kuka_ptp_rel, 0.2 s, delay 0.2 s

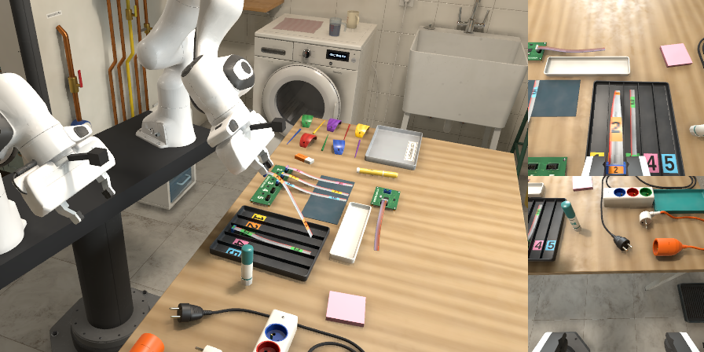R joints 54 -60 -71 164 -94 35 -132, 469 -359 208, 62 11 -78, 17 -99 0, 80. L joints 4 26 35 108 -74 42 -82, 648 -9 186, 64 11 -76, 18 -98 1, 16. Camera 1141 -875 747, -43 75 -51, 86 52 4

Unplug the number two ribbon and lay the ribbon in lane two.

R: PTP_REL {A1 0.05, A2 0.03, A3 0.03, A4 -0.02, A5 0.00, A6 0.01, A7 0.06}
L: PTP_REL {A1 2.39, A2 1.68, A3 -1.50, A4 2.45, A5 -4.69, A6 -0.01, A7 6.63}
L: GRIP(0.3)
